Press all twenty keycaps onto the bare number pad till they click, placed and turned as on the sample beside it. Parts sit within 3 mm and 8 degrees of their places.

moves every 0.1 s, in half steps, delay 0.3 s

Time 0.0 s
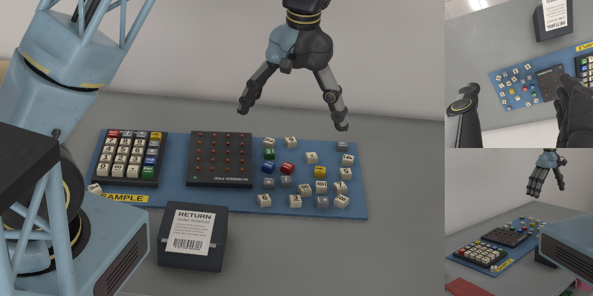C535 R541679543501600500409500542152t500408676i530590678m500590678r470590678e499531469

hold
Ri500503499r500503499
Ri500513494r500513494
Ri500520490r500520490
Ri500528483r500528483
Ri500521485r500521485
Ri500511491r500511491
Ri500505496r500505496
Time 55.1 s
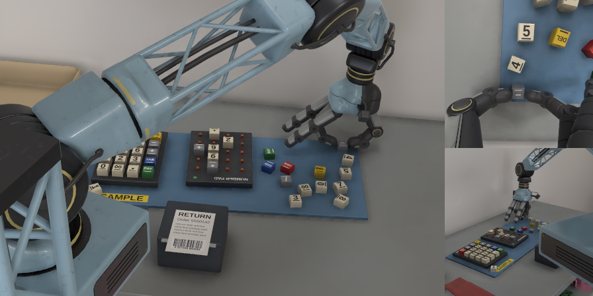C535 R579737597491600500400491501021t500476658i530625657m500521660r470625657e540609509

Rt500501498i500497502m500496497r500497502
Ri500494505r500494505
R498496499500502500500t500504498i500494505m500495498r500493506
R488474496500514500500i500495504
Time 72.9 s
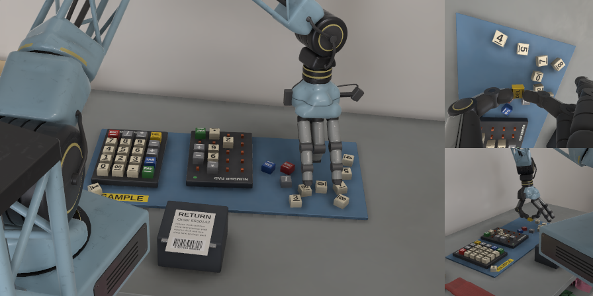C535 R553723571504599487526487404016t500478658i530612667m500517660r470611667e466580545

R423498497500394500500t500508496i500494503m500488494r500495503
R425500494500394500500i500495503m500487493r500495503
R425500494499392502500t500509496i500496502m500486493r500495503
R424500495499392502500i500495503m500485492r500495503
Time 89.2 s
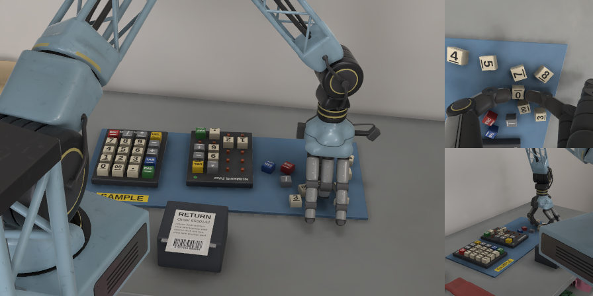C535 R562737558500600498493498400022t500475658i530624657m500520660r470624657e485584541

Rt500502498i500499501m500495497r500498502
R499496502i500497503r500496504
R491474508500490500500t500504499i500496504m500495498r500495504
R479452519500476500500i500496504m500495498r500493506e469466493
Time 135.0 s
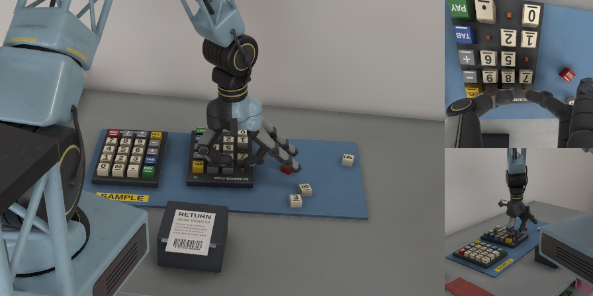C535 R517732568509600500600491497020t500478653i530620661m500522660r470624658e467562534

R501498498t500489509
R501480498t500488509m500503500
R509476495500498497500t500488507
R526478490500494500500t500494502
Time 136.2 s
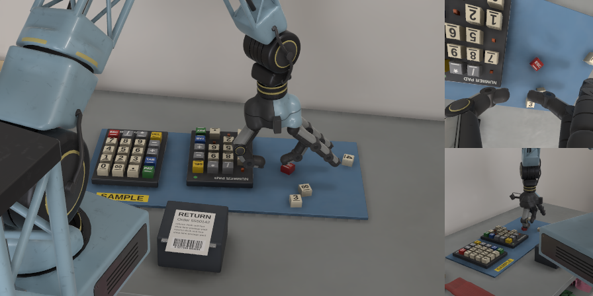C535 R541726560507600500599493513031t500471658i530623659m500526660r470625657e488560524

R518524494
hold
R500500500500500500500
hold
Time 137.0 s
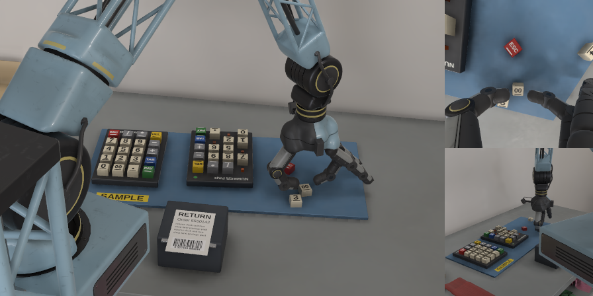C535 R554735556505600501597495522031t500472658i530623659m500526660r470625657e500567522

R500522500t500504499m500495500
R500518500t500504500
Rt500504500m500495500
Rt500503500m500495500
Rt500503500m500495500
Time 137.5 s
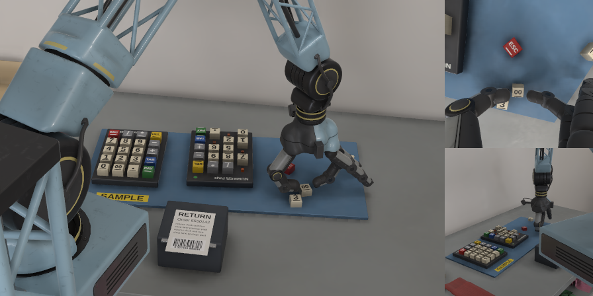C535 R554737556505600501597495522025t500474658i530622659m500522660r470625657e501569523

Rt500504500m500495500
Rt500500499i500502498m500498499
R501498498t500502498i500500499m500496497r500496504
R500494500t500503498i500499501m500494497r500493506
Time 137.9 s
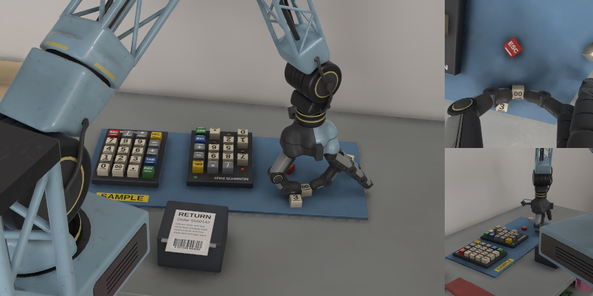C535 R554738556505600501597495522018t500477658i530622659m500518660r470625657e501569523

R494474508500488500500i500499501
R483452517500470500500t500504499i500499500
R471440530500442500500t500504498i500498501m500494498r500495503
R460442543500418500500t500505498i500498502m500493497r500494504
R453464552500402500500i500492505m500492497r500493505
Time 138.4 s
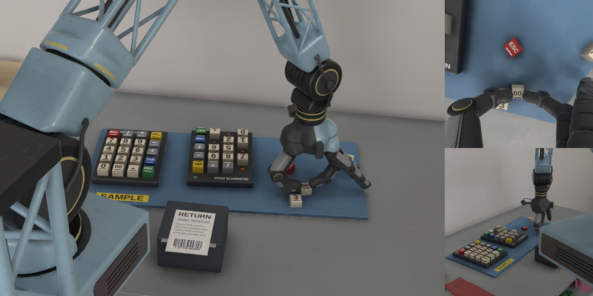C535 R553734557505600501596495528016t500477658i530619662m500516660r470618662e499565521

R449488557500396500500t500506497m500491496r500494504
R449500557499396502500t500507497i500493505m500490495r500493504
R448502558500396503500i500493504m500489495r500494504
R448500555502394501500t500508496i500493504m500489494r500494503
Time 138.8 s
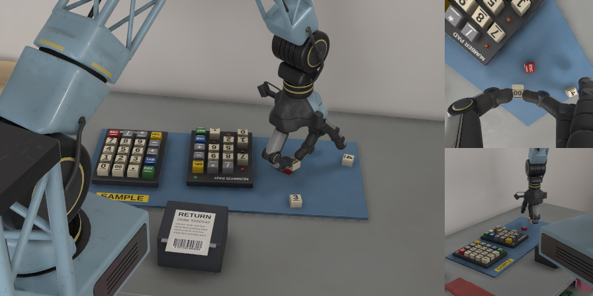C535 R545724565504600504570494572015t500477658i530616664m500516660r470613666e498559516

R448500555502394501500i500493504m500488494r500495503
R448500558502394501500t500509496i500494503m500487493r500495503
R448502558500394503500i500495503m500486493r500495503
R449500557500396503500t500510495i500495503r500495503
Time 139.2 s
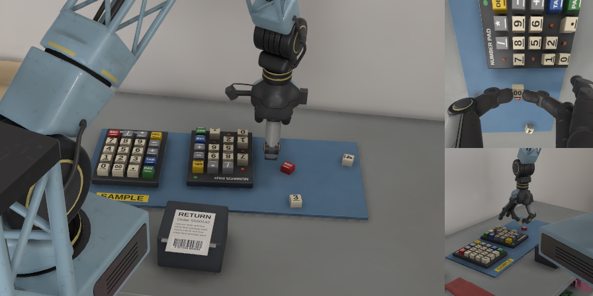C535 R534724577500600505499495600015t500478658i530605671m500516660r470605671e503561515

R449502557502396501500
R450506555502400501500i500496502m500486492r500496501
R453512549502408501500
R466514539500432500500
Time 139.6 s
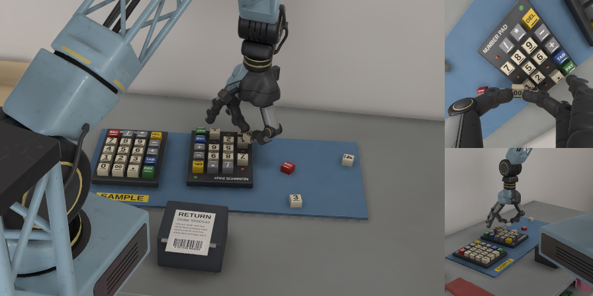C535 R522724590496600503423495564015t500478658i530599675m500516661r470598675e510568515

R478512524500456500500
R488508511502480501500
hold
hold
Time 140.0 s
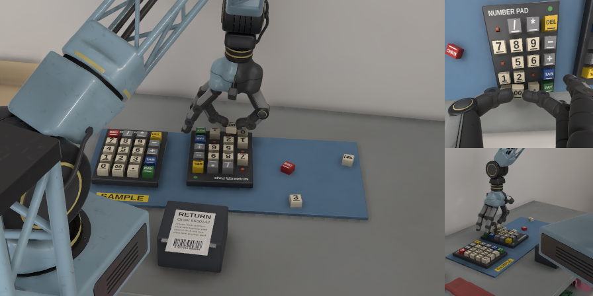C535 R513727600495600500401495510015t500478658i530596676m500516661r470595676e513576519

R500500500500500500500
hold
hold
R500500497
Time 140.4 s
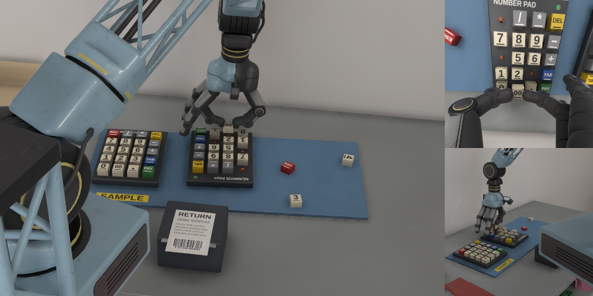C535 R513727601495600500400495504015t500478658i530596676m500516661r470595676e513576519

hold
R500502500
R503508503
R503514503
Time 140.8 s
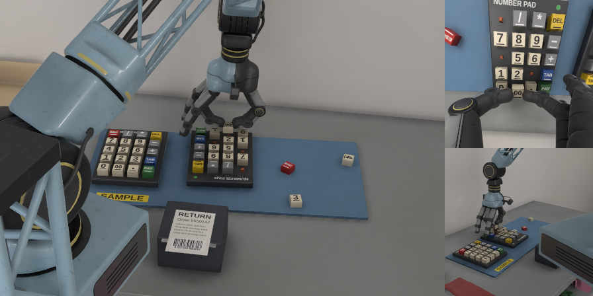C535 R512727601495600500400495504015t500478658i530596676m500516661r470595676e513576519

R503518500
R500514500
R500508500
hold
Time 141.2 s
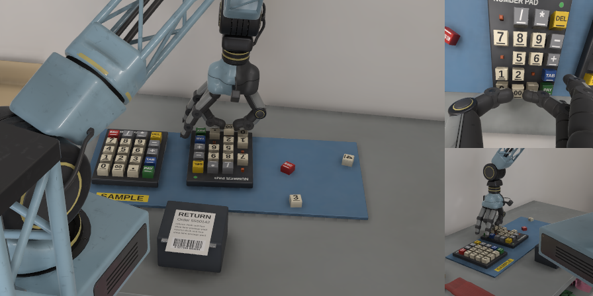C535 R513730601495600500400495504015t500478658i530596676m500516661r470595676e514578520

hold
Rt500507497i500499500m500488494r500500501
R500504500t500502499m500496498r500500501
Rt500499500i500501500m500501500r500499500
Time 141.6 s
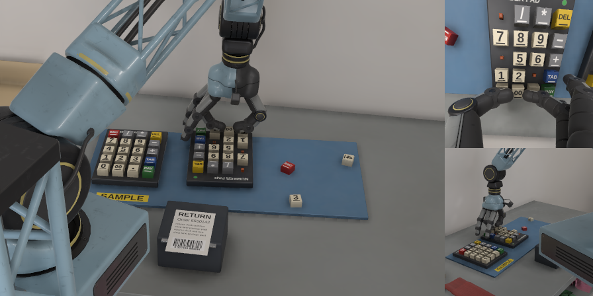C535 R513731601495600500400495504015t500478658i530596676m500517661r470595676e514579520

Ri500501500r500499500
Rt500498501m500501500r500500499
R497500500m500501500
R497492500t500495501i500502499m500504500r500503499
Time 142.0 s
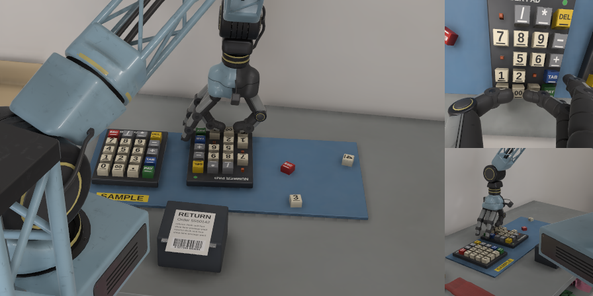C535 R513731601495600500400495504016t500478657i530596676m500517661r470594676e514579521

R497484500t500494501m500504500
R489482501500500503500t500496500i500509495m500504500r500510496
R477490500499500507500t500500499i500517490r500517490
R472500500501500508500t500502500i500518489r500518489
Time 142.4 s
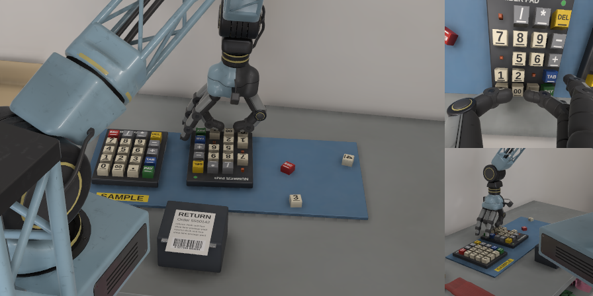C535 R513729601495600500400495504022t500475658i530597676m500520661r470597675e513578520

R474506500499500507500i500516489m500500499r500516489
R487520500i500512491r500512491
R500532500i500508493r500508494
R506534499i500505496
